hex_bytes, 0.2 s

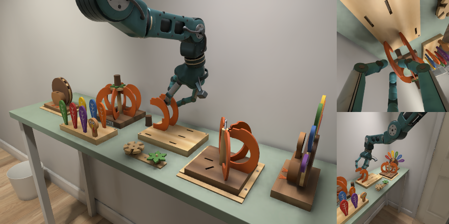R 13 267 771, -46 82 33, -87 -49 1, 28, tips 0 -23 152, 19 11 152, -19 11 152. Base. Camera 381, 0 37 93, 100 1 0

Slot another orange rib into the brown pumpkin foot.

800800800800800800DE48008308007DB7EA8018277EF800800800800
